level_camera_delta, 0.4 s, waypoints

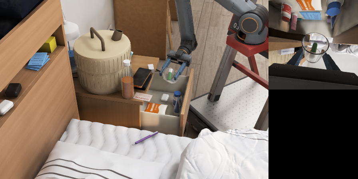R 148 1083 1504, -48 17 -86, 87 0 -49, 73. Camera 1638, -2 62 79, 100 3 0

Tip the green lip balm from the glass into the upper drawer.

R500500500500500500490
